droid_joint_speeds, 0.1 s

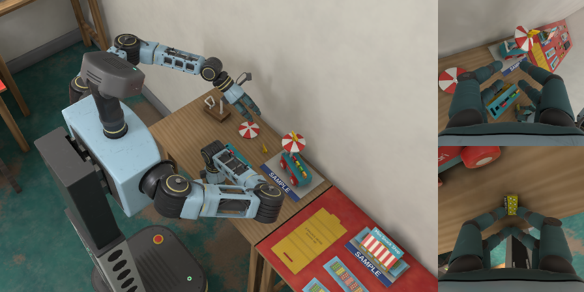R joints 69 36 -106 118 60 -75 -161, 325 -88 15, 0 0 -100, -36 -93 0, 14, tips 18 -15 130, 19 15 130, -19 6 127, -19 -6 127. L joints 76 36 -87 92 95 -37 116, 555 -25 202, 27 -73 -63, -47 -67 57, 26, tips 19 21 131, 19 -21 131, -19 -21 131, -19 20 131. Torso joints 718. Base. Camera -230 -840 1578, 35 46 -81, 78 -63 -2

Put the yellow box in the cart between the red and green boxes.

[0.13, 0.11, 0.18, 0.22, 0.21, -0.20, 0.25, 1.00, 0.000, 0.000, 0.000, 0.000, 0.000, 0.000, 0.000, 0.000, 0.000, 0.000, 0.000, 0.000, 0.00, -0.01, 0.00, -0.02, 0.00, 0.00, 0.00, 0.77, 0.000, 0.000, 0.000, 0.000, 0.000, 0.000, 0.000, 0.000, 0.000, 0.000, 0.000, 0.000, 0.000, 0.000, 0.000, 0.00]
